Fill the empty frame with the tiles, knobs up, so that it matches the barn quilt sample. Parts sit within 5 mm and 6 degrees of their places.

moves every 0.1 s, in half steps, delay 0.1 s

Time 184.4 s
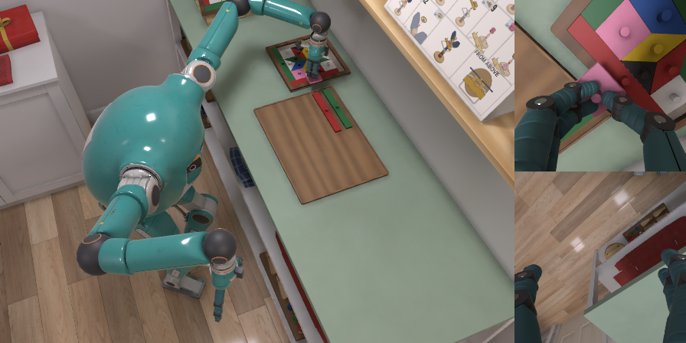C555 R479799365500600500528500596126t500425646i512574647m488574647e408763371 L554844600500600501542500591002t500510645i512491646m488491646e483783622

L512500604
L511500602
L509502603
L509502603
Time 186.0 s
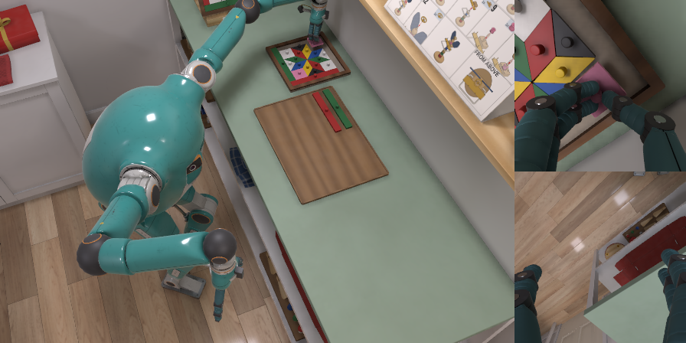C555 R479799365500600500528500596126t500425646i512574647m488574647e408764371 L558847652500600501541499591002t500510645i512491646m488491646e491790620

L500524500
L500524500
L500520500
L499514498
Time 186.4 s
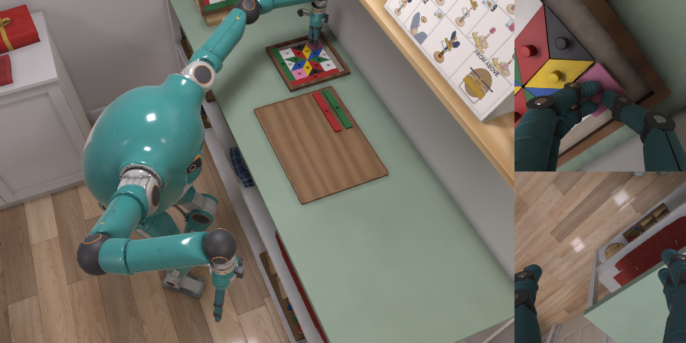C555 R479799365500600500528500596126t500425646i512574647m488574647e408764371 L558852653500600501540499592002t500510645i512491646m488491646e491791620

L499508498
L499504498t500498500m500501500
L499500498498500501500t500500499i500499500m500499500
Lt500504500i500497500m500497500
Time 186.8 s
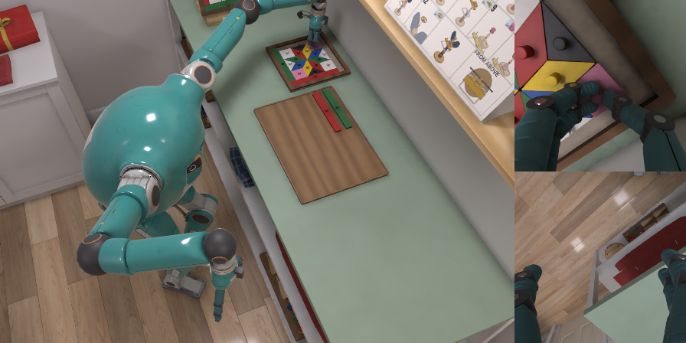C555 R479799365500600500528500596126t500425646i512574647m488574647e408764371 L558853652500600501540499592002t500510645i512490646m488491646e491791621

Lt500506500i500495500m500495500
Li500495500m500495500
Lt500503500
hold
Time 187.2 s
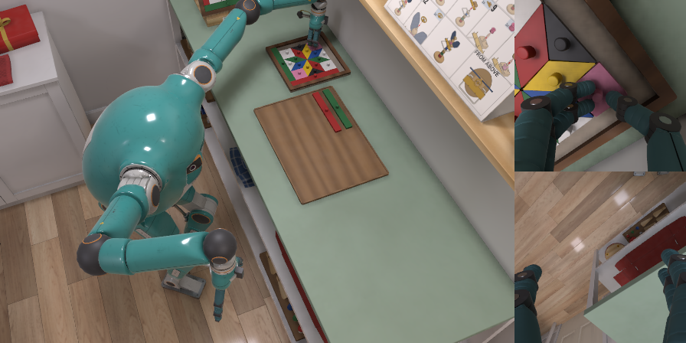C555 R479799365500600500528500596126t500425646i512574647m488574647e408764371 L558853652500600500540500592013t500515645i512485646m488486646e491791620

L500498500t500501500
L500486500
L501472497
L502462492
L503460479500498500500
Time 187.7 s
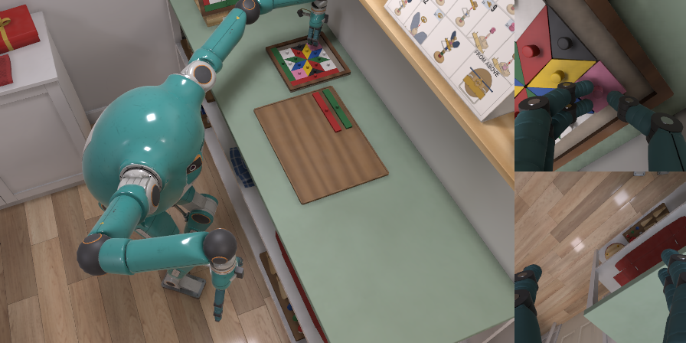C555 R479799365500600500528500596126t500425646i512574647m488574647e408764371 L558850652500600500540500592014t500516645i512485646m488485646e491790620

L506470458
L512484438500498500500
L515494419500496500500
L518498405500496500500
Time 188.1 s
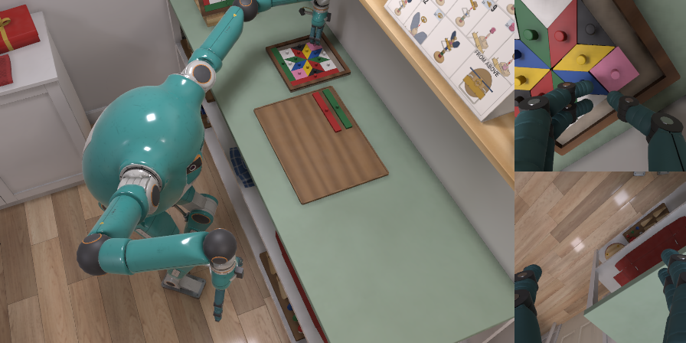C555 R479799365500600500528500596126t500425646i512574647m488574647e408764371 L560844643500600500539500592014t500516645i512485646m488485646e489788621

L519500400500496500500
L519500400
L519500400498496501500
L518500401
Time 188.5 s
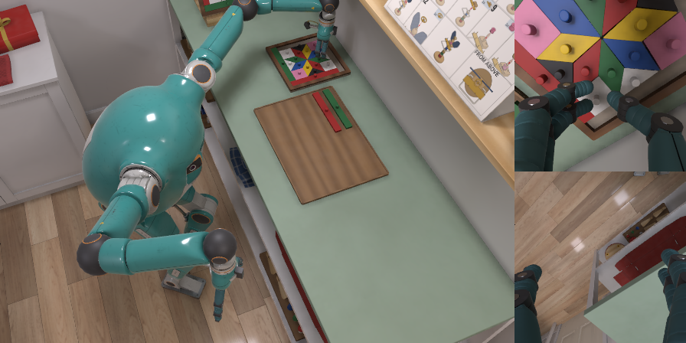C555 R479799365500600500528500596126t500425646i512574647m488574647e408764371 L564844623500600501536499593014t500516645i512485646m488485646e490787620

L518500398500498500500
L518500398500496500500e532506480
L518500398
L519500400500498500500
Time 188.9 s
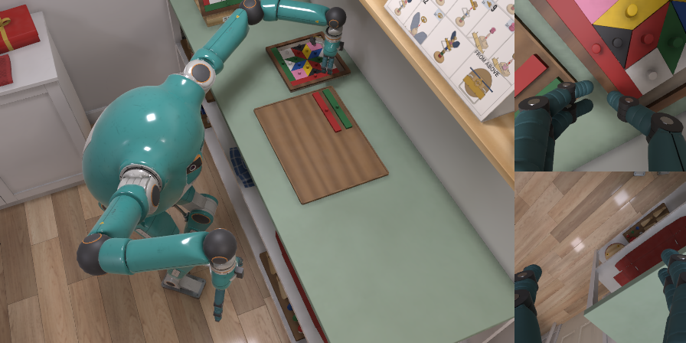C555 R479799365500600500528500596126t500425646i512574647m488574647e408763371 L568844601500600501534499594014t500516645i512485646m488485646e496789617

L518506401500496500500
L519510403
L515516412498496501500
L514518425
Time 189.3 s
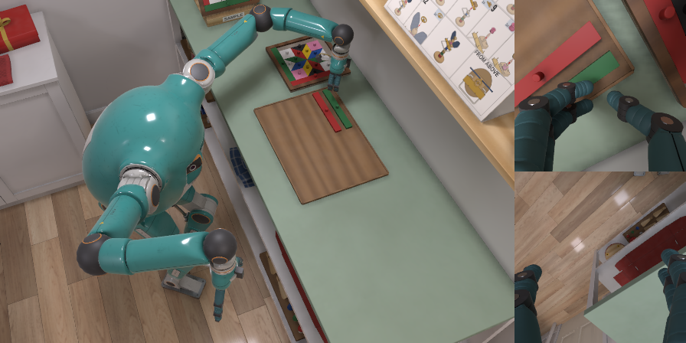C555 R479799365500600500528500596126t500425646i512574647m488574647e408763371 L572845580500600501531499595014t500516645i512485646m488485646e505792610

L510518449500498500500
L506516468500498500500
L502510485
hold
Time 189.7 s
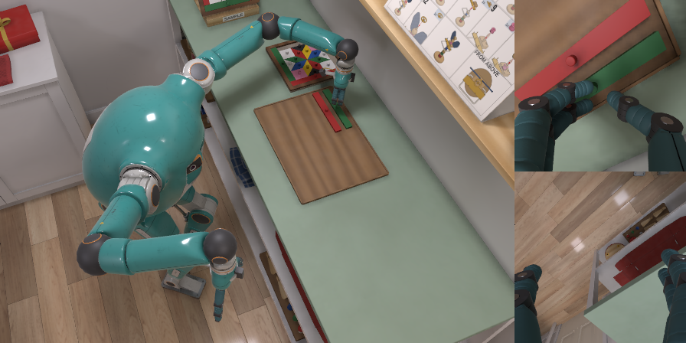C555 R479799365500600500528500596126t500425646i512574647m488574647e408763371 L574849567500600501530499596014t500516645i512485646m488485646e511795604

hold
hold
L500504500
L498510501
L498520501
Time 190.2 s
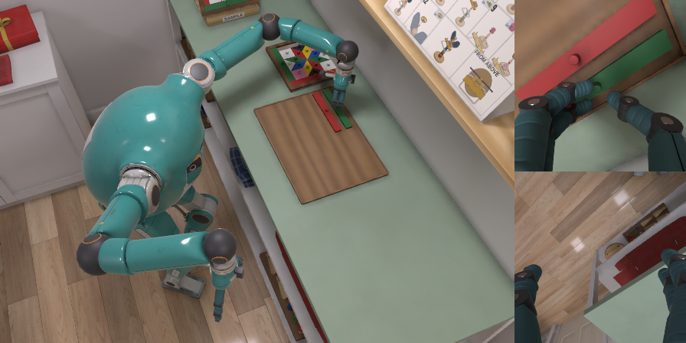C555 R479799365500600500528500596126t500425646i512574647m488574647e408763371 L574849567500600500529500596014t500516645i512485646m488485646e511796604

L500526500t500496500i500504500m500504500
L500520500t500495500i500505500m500505500
L500512500
Lt500495500i500505500m500505500
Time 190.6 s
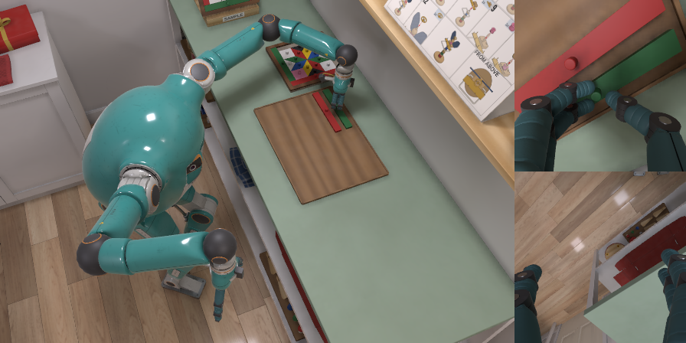C555 R479799365500600500528500596126t500425646i512574647m488574647e408763371 L574854567500600501530500596009t500513645i512487647m488487647e511797605

L500502500t500495500i500505500m500505500
Li500505500m500505500
Lt500501500i500506500m500505500
L500500500t500498499i500502499m500502499
L500490500
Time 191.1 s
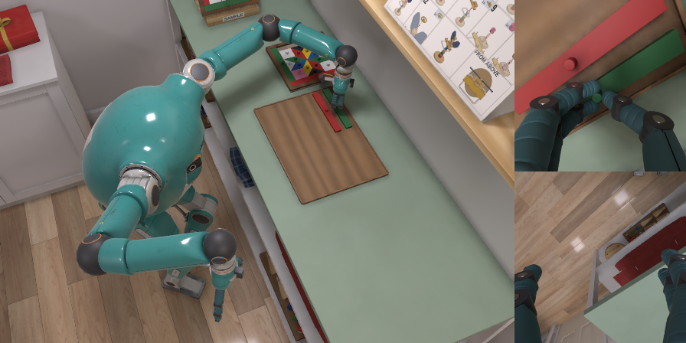C555 R479799365500600500528500596126t500425646i512574647m488574647e408763371 L574854567500600500530500596001t500511646i512492648m488492647e511797605

L501474502
L501462509
L500458522
L500462540
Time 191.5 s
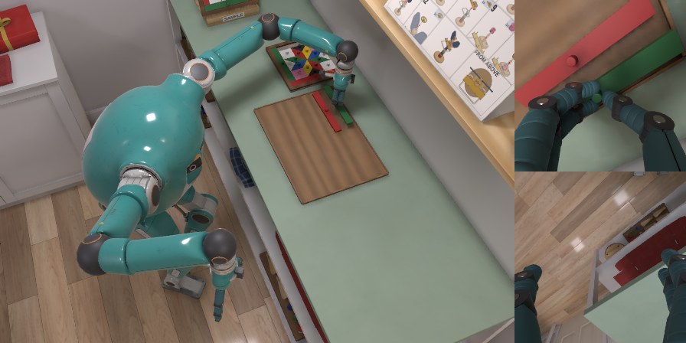C555 R479799365500600500528500596126t500425646i512574647m488574647e408763371 L574849568500600500529500596001t500510646i512491647m488492647e510796605

L500470559
L502482577
L501494592
L500500597
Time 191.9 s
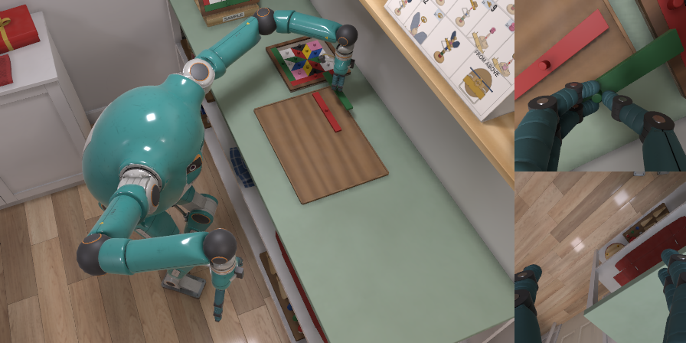C555 R479799365500600500528500596126t500425646i512574647m488574647e408763371 L574843582500600500529500596001t500510646i512491647m488492647e507793608

L502500596
L502500596
L500500597
L500502597e490492506
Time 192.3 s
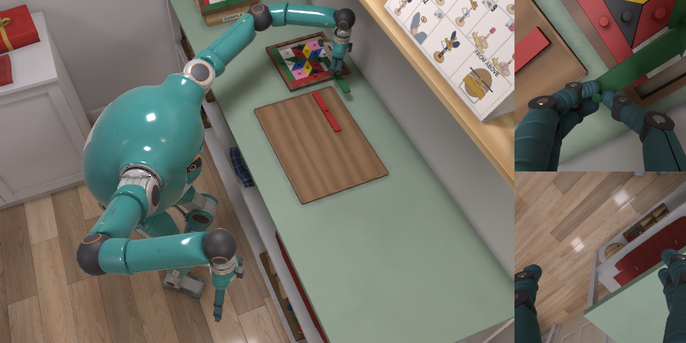C555 R479799365500600500528500596126t500425646i512574647m488574647e408763371 L574843603500600500529500596001t500510646i512491647m488492647e502792613

L502500596
L501498594
L501502594
L502506584
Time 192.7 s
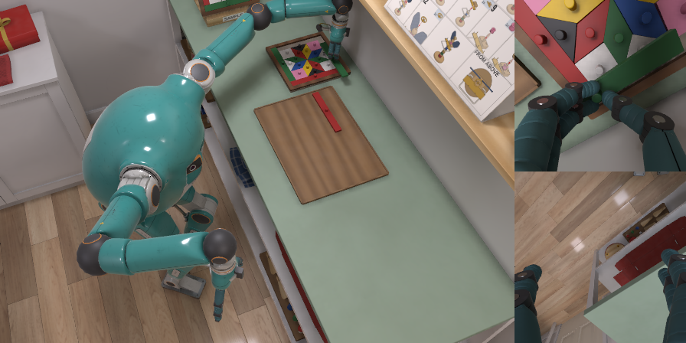C555 R479799365500600500528500596126t500425646i512574647m488574647e408764371 L574843624499600500529500596001t500510646i512491647m488492647e501791613

L502510570
L501514549502500499500
L500514531
L501510516
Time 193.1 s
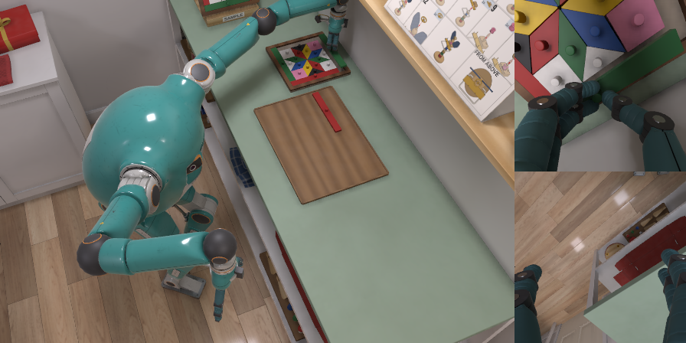C555 R479799365500600500528500596126t500425646i512574647m488574647e408764371 L574845637500600500529500596001t500510646i512491647m488492647e505794610

hold
hold
hold
L500508500500498500500
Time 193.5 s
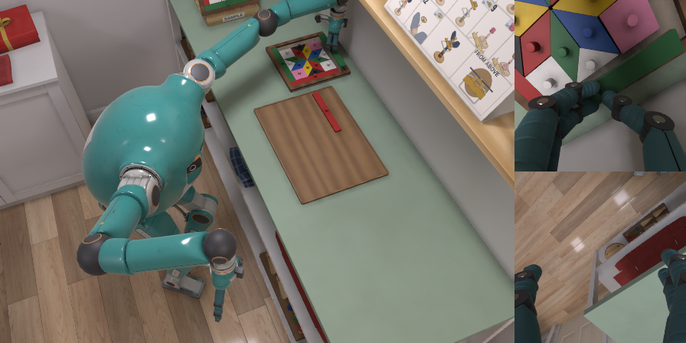C555 R479799365500600500528500596126t500425646i512574647m488574647e408764371 L574846639500600501529499596001t500510646i512491647m488492647e506795609

L499518498
L501520497
L500516500
L500516500
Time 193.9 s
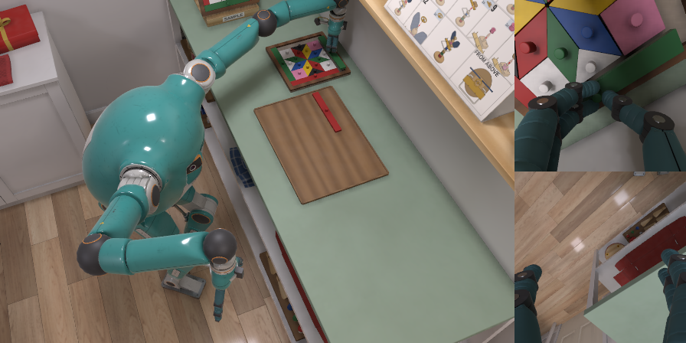C555 R479799365500600500528500596126t500425646i512574647m488574647e408764371 L574849638500600501529499596001t500510646i512491647m488492647e506796610

L500518500
L500516500
L502510499
L502506499
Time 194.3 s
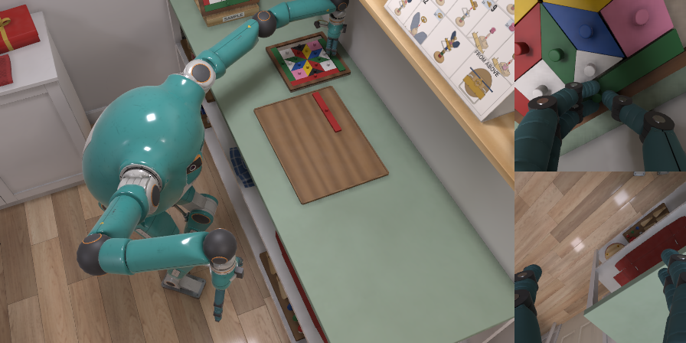C555 R479799365500600500528500596126t500425646i512574647m488574647e408764371 L574853638500600501529499596001t500510646i512491647m488492647e505797610

Lm500501499
Lt500500499i500500499m500499499
Lt500503500i500496500m500496500
Lt500506500i500494500m500494500
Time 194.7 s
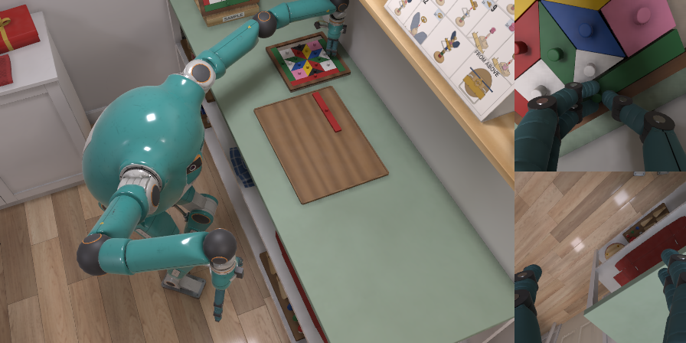C555 R479799365500600500528500596126t500425646i512574647m488574647e408764371 L575853638500600501529499596002t500510646i512491647m488491646e506798610

L499498498t500506500i500494500m500494500
Lt500505500
Lt500502500m500498500
L500498500
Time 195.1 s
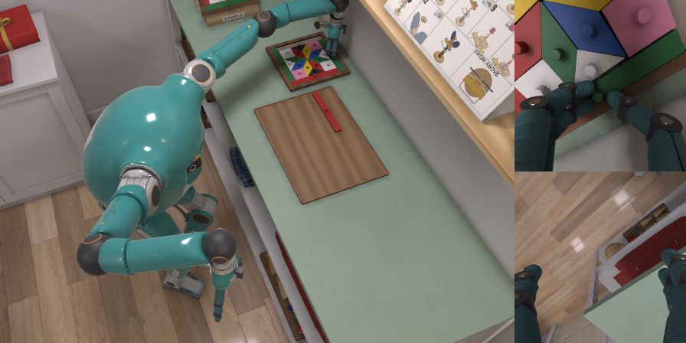C555 R479799365500600500528500596126t500425646i512574647m488574647e408764371 L574853638500600501529499596014t500517646i512485647m488485646e505798610

L500486500
L502474499t500499500
L499462491500498500500i500501500
L498460478500496500500
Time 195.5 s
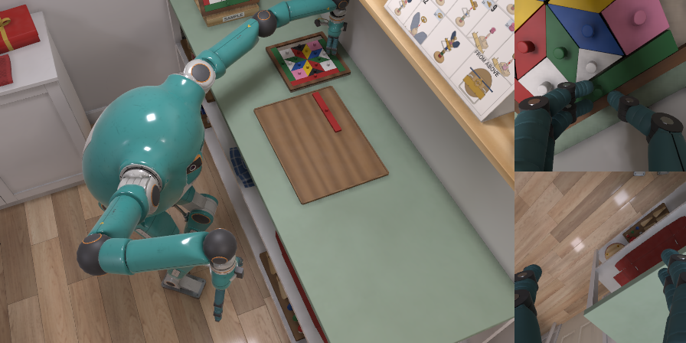C555 R479799365500600500528500596126t500425646i512574647m488574647e408764371 L575849638500600501529499596014t500516646i512484647m488485646e506797610

L495470458500494500500
L492484439500492500500
L486494419500492500500
L485498405498492501500
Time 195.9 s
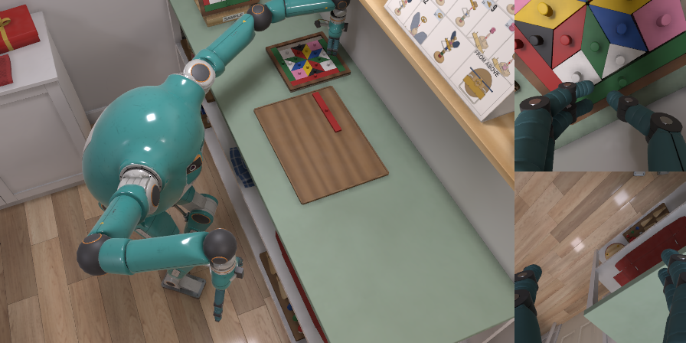C555 R479799365500600500528500596126t500425646i512574647m488574647e408764371 L573844627500600501524499597013t500516646i512485647m488485646e501793613

L483500399498492501500
L484500396498492501500
L485500398498492501500
L485500398500492500500
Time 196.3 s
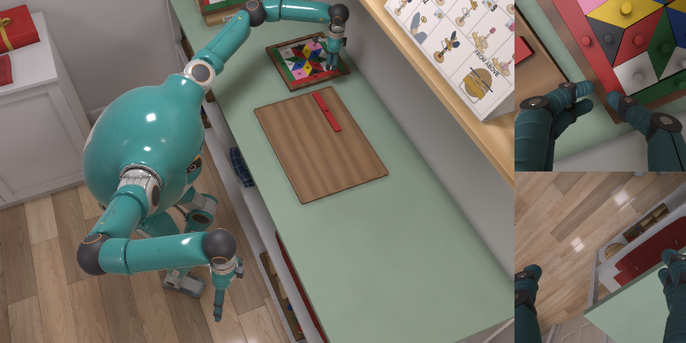C555 R479799365500600500528500596126t500425646i512574647m488574647e408764371 L570844606500600501518499598013t500516646i512485647m488485646e497790616

L485500398500492500500
L485500398498492501500e517500486
L485504398498490501500e520498483
L486510400498490501500e525502479
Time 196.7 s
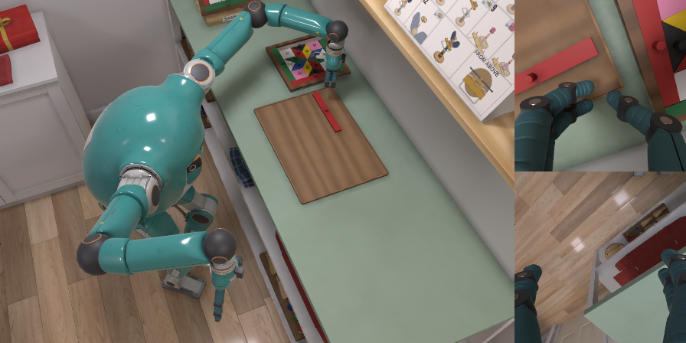C555 R479799365500600500528500596126t500425646i512574647m488574647e408763371 L567844584500600501512499599013t500516646i512485647m488485646e499790615

L486514412498492501500e524514482
L489516427500492500500e523510480
L491520449500494500500e517512486
L496514467500496500500e511508491
